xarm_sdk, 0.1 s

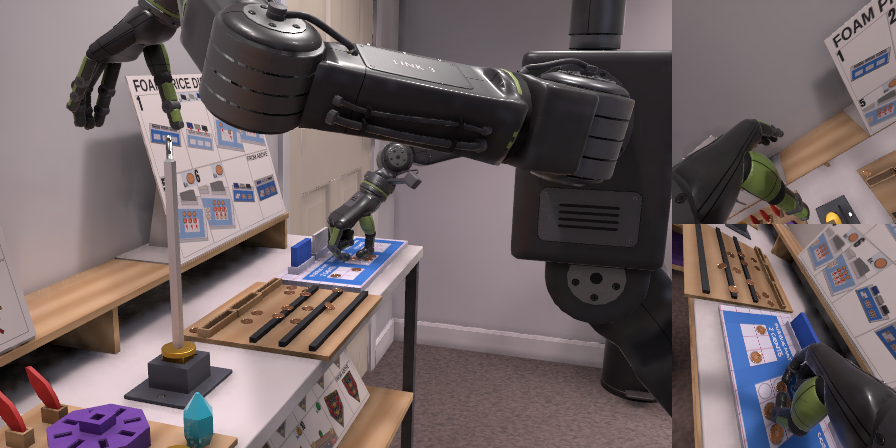R 435 -329 12, 0 -1 -100, 73 69 -1, 7, tips 17 29 107, 19 57 108, 6 45 64, -10 42 58, -22 41 52. L 563 190 324, 0 0 -100, -100 0 0, 96, tips 15 12 123, 21 -106 124, 4 -106 125, -13 -107 122, -28 -104 102. Base. Camera 45 958 395, 30 -93 -22, -95 -31 1
right.set_servo_cartesian([434.8, -328.8, 12.0, -179.5, 0.1, 133.4])
right.set_gripper_position(63)
right.move_thumb(17.4, 28.7, 106.5)
right.move_index(18.7, 57.1, 108.2)
right.move_middle(6.3, 44.7, 64.2)
right.move_ring(-10.0, 41.7, 57.7)
right.move_little(-21.8, 41.1, 52.2)
left.set_servo_cartesian([562.8, 189.6, 324.5, 179.9, 0.0, -89.9])
left.set_gripper_position(850)
left.move_thumb(15.0, 12.0, 123.1)
left.move_index(21.1, -105.6, 124.2)
left.move_middle(4.0, -106.2, 125.3)
left.move_ring(-12.6, -106.9, 121.5)
left.move_little(-28.2, -104.4, 102.2)
base.move(0.0, 0.0, 0.0)

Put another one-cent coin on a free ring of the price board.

right.set_servo_cartesian([434.9, -327.1, 12.2, -179.5, 0.1, 133.4])
right.set_gripper_position(0)
right.move_thumb(17.2, 30.7, 105.1)
right.move_index(19.0, 52.6, 106.3)
right.move_ring(-10.1, 41.9, 57.6)
right.move_little(-21.3, 40.7, 52.3)
left.set_servo_cartesian([562.7, 189.5, 324.5, 179.8, 0.0, -89.9])
base.move(-0.1, 0.2, 0.0)
